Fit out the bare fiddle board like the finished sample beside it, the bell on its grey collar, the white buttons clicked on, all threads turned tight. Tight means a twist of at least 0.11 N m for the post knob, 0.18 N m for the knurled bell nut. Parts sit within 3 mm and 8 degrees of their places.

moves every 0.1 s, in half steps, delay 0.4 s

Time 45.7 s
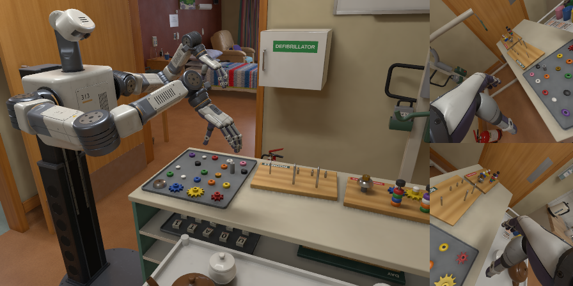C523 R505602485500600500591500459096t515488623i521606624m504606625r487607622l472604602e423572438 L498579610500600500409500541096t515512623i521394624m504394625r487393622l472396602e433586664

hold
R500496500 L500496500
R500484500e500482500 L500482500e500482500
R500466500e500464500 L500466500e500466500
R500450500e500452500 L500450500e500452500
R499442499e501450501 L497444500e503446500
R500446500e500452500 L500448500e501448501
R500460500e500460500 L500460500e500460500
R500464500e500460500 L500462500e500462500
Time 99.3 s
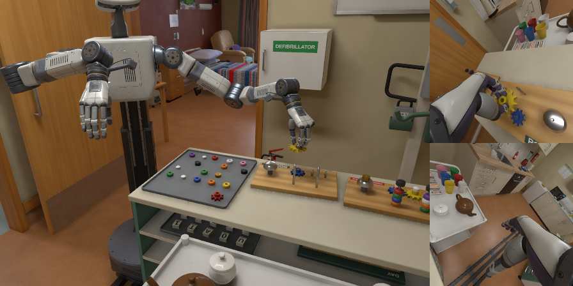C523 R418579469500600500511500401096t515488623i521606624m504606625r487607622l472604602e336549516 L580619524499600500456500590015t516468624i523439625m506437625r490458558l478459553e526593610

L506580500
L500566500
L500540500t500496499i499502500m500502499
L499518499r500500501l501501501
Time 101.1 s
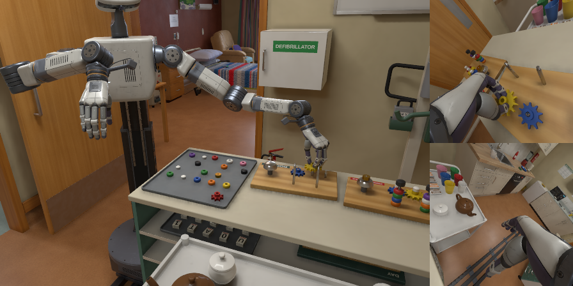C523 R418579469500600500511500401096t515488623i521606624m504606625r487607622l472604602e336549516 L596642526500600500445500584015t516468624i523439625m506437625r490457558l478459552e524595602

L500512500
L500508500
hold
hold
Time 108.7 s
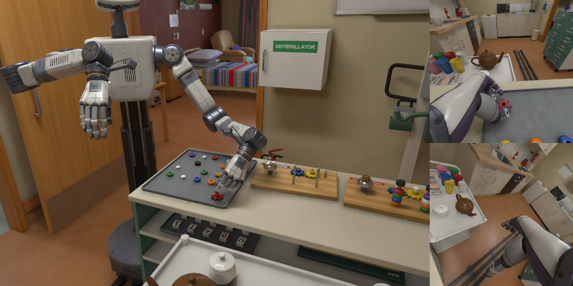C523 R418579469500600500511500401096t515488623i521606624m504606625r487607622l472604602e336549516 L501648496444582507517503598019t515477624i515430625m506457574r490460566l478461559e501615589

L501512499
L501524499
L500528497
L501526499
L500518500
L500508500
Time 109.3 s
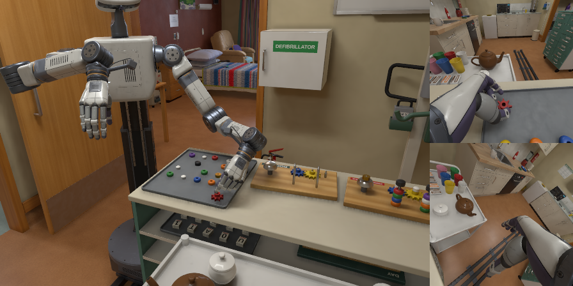C523 R418579469500600500511500401096t515488623i521606624m504606625r487607622l472604602e336549516 L501649496444582507517503599021t515478624i515428625m506456575r490460566l478461559e501615589

L500502500
hold
hold
Lt500488500i500512500
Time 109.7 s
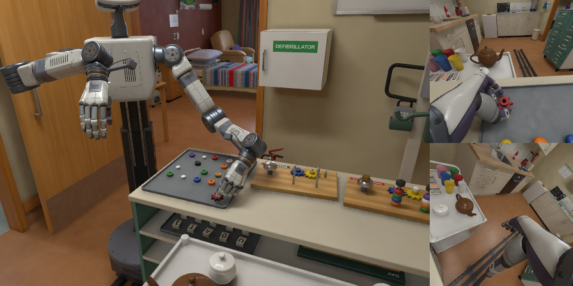C523 R418579469500600500510500401096t515488623i521606624m504606625r487607622l472604602e336549516 L501654495444582507517503599021t515478624i515428625m506456575r490460566l478461559e499616588

hold
Lt500488500i501512500
Lt500499500i500504500
Lt501498499i501505498m500500499r500500499
Lt501493497i501509496m500500497r500500497l500500497
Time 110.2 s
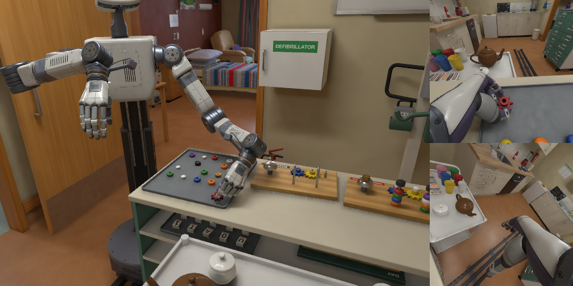C523 R418579469500600500510500401096t515488623i521606624m504606625r487607622l472604602e336549516 L501655495444582507517503599018t515476624i515430626m506456575r490460566l478461559e499616588

L501482501l501500497
L504450501t500490497i501508498m500500497r500500497
L514422502499498499500m500500497r500500497l501499498
L529410507499494499500t501491498m500500497r500500497l501499498
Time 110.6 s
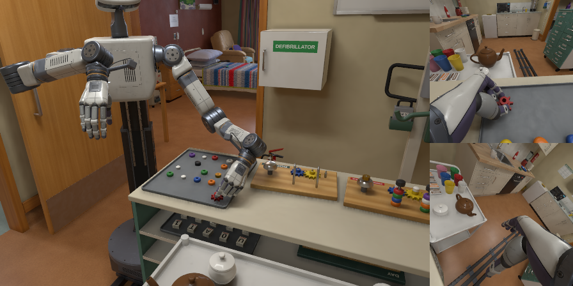C523 R418579469500600500511500401096t515488623i521606624m504606625r487607622l472604602e336549516 L501655495444582507517503599008t515471625i515438626m506456575r490460566l478461559e499616588

L539422511500484500500m500500497r500500497l500500498
L543446515500472503500m500500497r500500497l500500498e510502528
L546466515500462503500
L547476517500460500500i501509497m500500497r500499497l500499498
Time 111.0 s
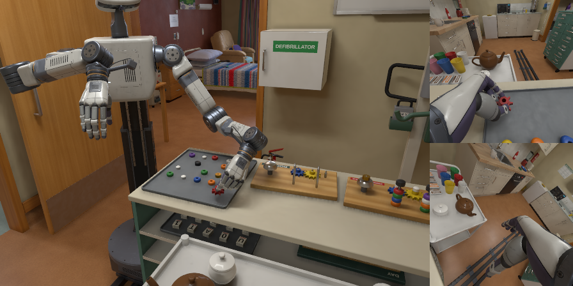C523 R418579469500600500511500401096t515488623i521606624m504606625r487607622l472604602e336549516 L502646496444583506516503599007t514470624i515439625m507456571r490460562l479460556e502614589

L553480516500460500500
L559484519500458500500m500500497l500499498
L562488519500458500500
L562488519500460500500m500499498r499499499l500499499
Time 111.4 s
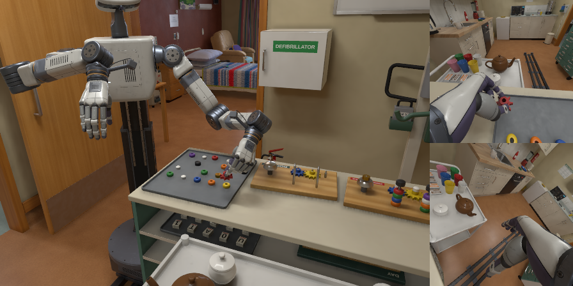C523 R418579469500600500511500401096t515488623i521606624m504606625r487607622l472604602e336549516 L511634498443582496498504600007t515469624i515438626m507456567r490460559l479460554e504614595

L562488519500460500500
L562488519500458500500
L562490519500458500500i501508498m500500499r500498499
L560490518501460499500
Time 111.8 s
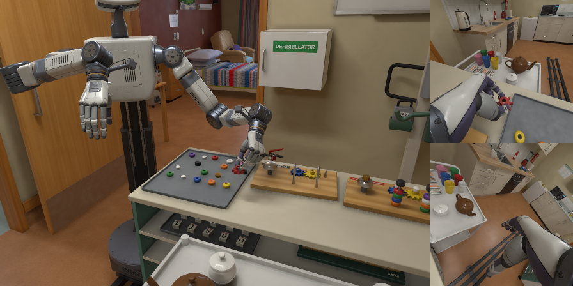C523 R418579469500600500511500401096t515488623i521606624m504606625r487607622l472604602e336549516 L523630501447582480470504595007t515470624i515439625m507456564r491459557l478459551e504616603

L560488518501460499500
L560488518500460500500
L560488520500458500500
L559488519500458500500e487510491
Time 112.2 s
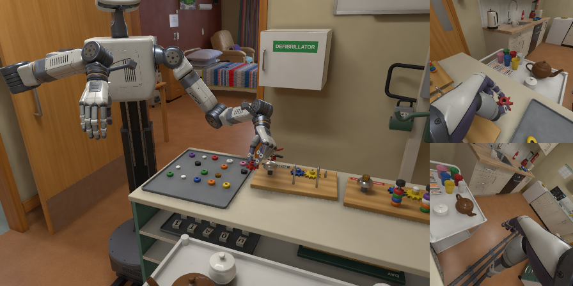C523 R418579469500600500511500401096t515488623i521606624m504606625r487607622l472604602e336549516 L536628504455582465444504582008t515470624i515439625m507455563r490458556l478458551e503617608

L559488516500458500500
L560488515500458500500
L560488518501458499500
L559490516501460499500
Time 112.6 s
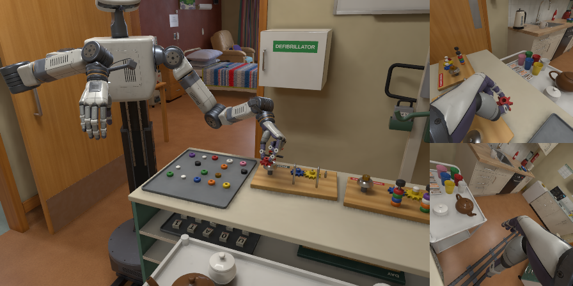C523 R418579469500600500510500401096t515488623i521606624m504606625r487607622l472604602e336549516 L548625508466582454423504563008t515469624i515438626m507455563r490457556l478458551e502618609

L559488516501460499500
L559488516500460500500
L559488516500458500500
L559488516500458500500
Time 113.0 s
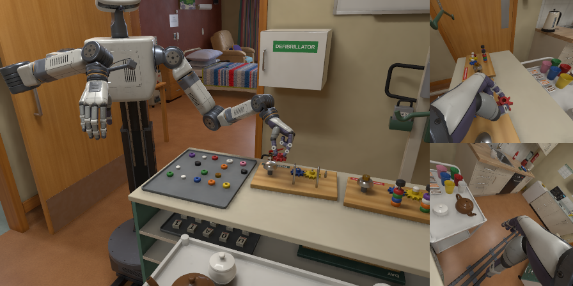C523 R418579469500600500510500401096t515488623i521606624m504606625r487607622l472604602e336549516 L561622511481582446408504538008t515469624i515438626m507455563r490457556l478458551e500619605

L559488516501458499500
L557488515501458499500
L559488513500458500500
L559488513500458500500
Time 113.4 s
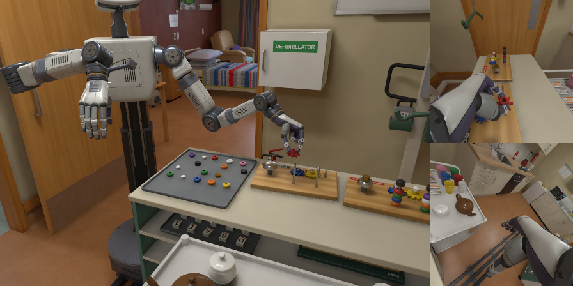C523 R418579469500600500510500401096t515488623i521606624m504606625r487607622l472604602e336549516 L574620514497582443401503510008t515469624i515438626m507455563r490457556l478458551e500618600

L556492513500460500500
L551496512501460499500
L546504510501458499500
L540510507500458500500e513472463
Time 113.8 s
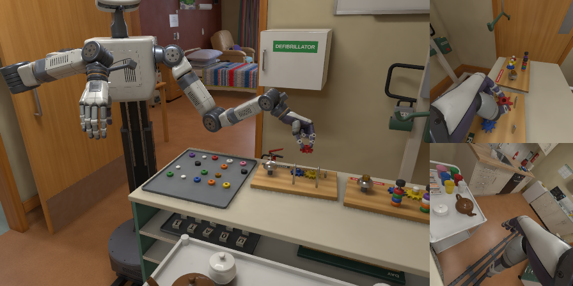C523 R418579469500600500510500401096t515488623i521606624m504606625r487607622l472604602e336549516 L587618518514582445402503481008t515469624i515438626m507455563r490457556l478458551e501616592

L537522507500464500500
L541536508500472500500
L537558510500484500500
L529578507
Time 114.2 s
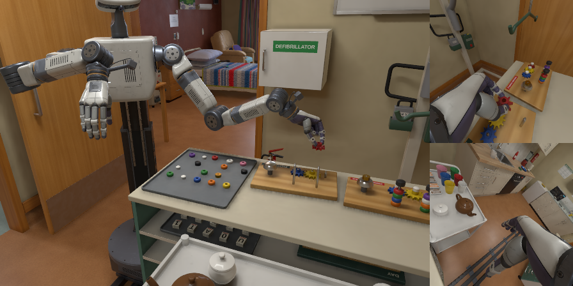C523 R418579469500600500510500401096t515488623i521606624m504606625r487607622l472604602e336549516 L598617520529582451412504453008t515469624i515438626m507455563r490457556l478458551e503611583

L516588504
L504578501
L500558500
L497530500
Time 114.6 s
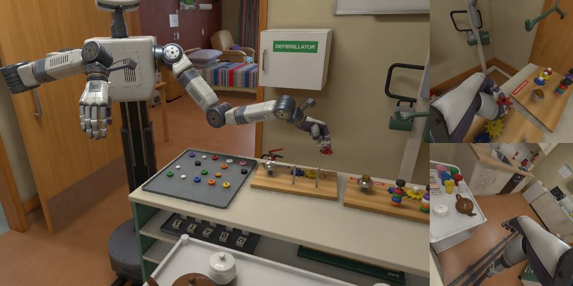C523 R418579469500600500511500401096t515488623i521606624m504606625r487607622l472604602e336549516 L606624522538582458423503437008t515469624i515438626m507455563r490457556l478458551e506606578

L500510500
hold
Lt502491498
L500500500
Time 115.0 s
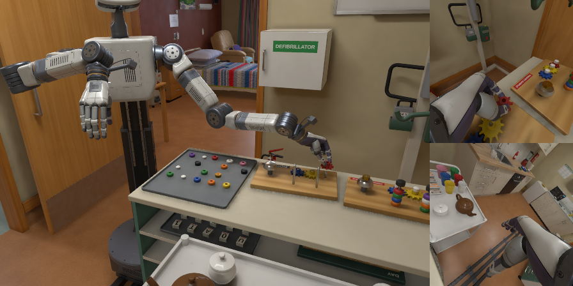C523 R418579469500600500511500401096t515488623i521606624m504606625r487607622l472604602e336549516 L608640523538582458423503436008t515469624i515438626m507455563r490457556l478458551e505607579

hold
hold
L499502501500490500500
L497506500500482500500
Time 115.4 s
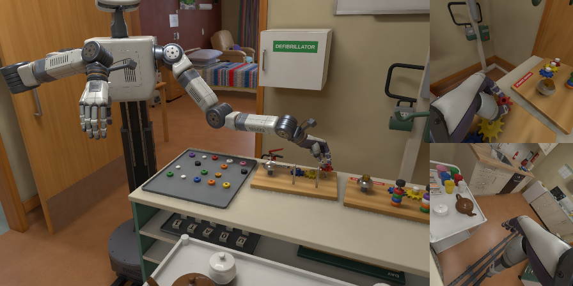C523 R418579469500600500510500401096t515488623i521606624m504606625r487607622l472604602e336549516 L608641523538582458423503437008t515469624i515438626m507455563r490457556l478458551e505607579

L497512500501486501500
L499516499
L500516500500498500500
L500514500
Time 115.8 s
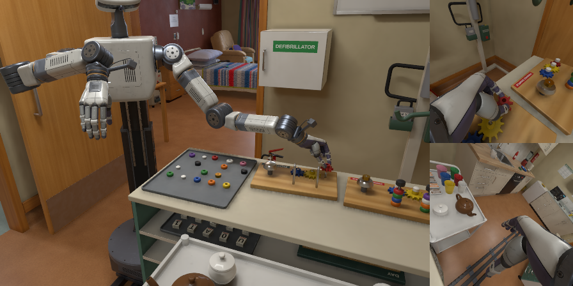C523 R418579469500600500510500401096t515488623i521606624m504606625r487607622l472604602e336549516 L608641523539582459424503435007t516469624i515438626m507455563r490457556l478458551e505607579

L500510500
L500506500
L500504500
hold
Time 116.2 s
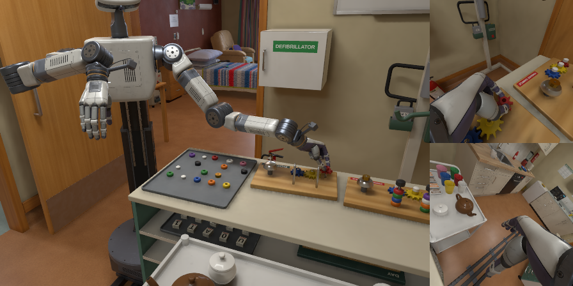C523 R418579469500600500511500401096t515488623i521606624m504606625r487607622l472604602e336549516 L608644523541583462429503430007t516469624i515438626m507455563r490457556l478458551e505606576

hold
hold
L500510500
L500522500
